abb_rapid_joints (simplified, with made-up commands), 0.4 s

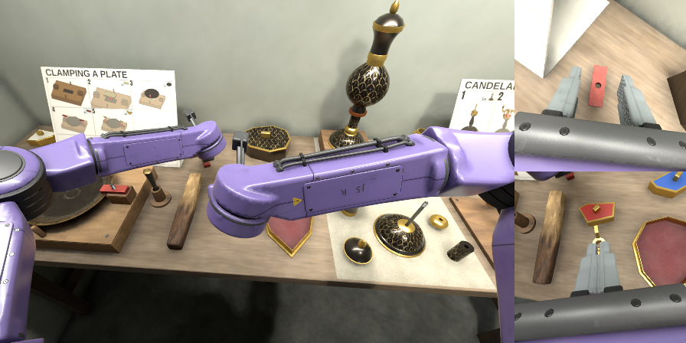R joints 115 17 85 119 40 96 63, 438 66 168, 65 17 -74, 26 -97 1, 3. L joints 104 31 64 85 33 80 69, 693 210 64, 64 31 -70, 44 -90 1, 47. Torso joints 633. Base. Head 3 46. Camera 131 5 551, 70 3 -72, 5 -100 0
T_ROB_R: MoveAbsJ [114.5,16.9,85.0,119.1,40.5,95.6,62.8], v10, fine, tool0;
T_ROB_R: g_MoveTo 2.8;
T_ROB_L: MoveAbsJ [104.0,30.8,64.4,85.0,33.3,80.1,69.5], v10, fine, tool0;
T_ROB_L: g_MoveTo 47.1;
Set_torso [633.4];
Set_base [0.0,0.0,0.0];
Set_head [2.8,45.8];

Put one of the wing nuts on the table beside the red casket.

T_ROB_R: MoveAbsJ [104.3,13.0,74.2,120.1,26.4,88.1,72.8], v300, fine, tool0;
T_ROB_R: g_MoveTo 0.3;
T_ROB_L: MoveAbsJ [104.0,30.9,64.4,85.1,33.2,80.0,69.6], v10, fine, tool0;
